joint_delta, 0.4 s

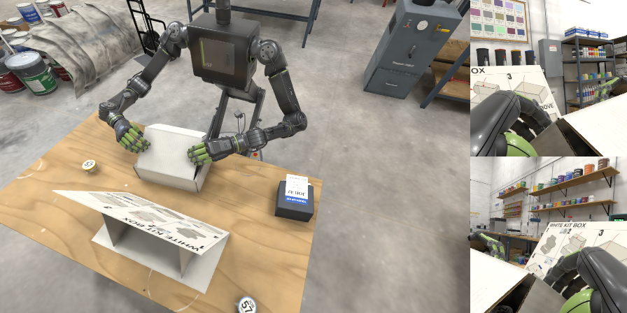R joints 40 31 -26 82 111 -53 -30, 561 -87 130, -1 82 -57, 66 44 61, 43, tips 15 17 125, 21 75 125, 4 76 125, -12 76 121, -27 78 110. L joints 26 37 -21 104 89 -36 -6, 536 105 131, 22 -79 -57, -75 24 -61, 43, tips 15 -17 125, 21 -75 125, 5 -76 125, -12 -76 121, -27 -78 109. Torso joints 336. Base. Camera 974 425 767, -58 -22 -78, -37 93 1

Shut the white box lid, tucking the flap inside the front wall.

R501499499498500500501497t499503499i499500500m500499500r500501500l500501500 L501499499498499499501485t500494499i500502500m499501500r500505500l500504500 B500500500
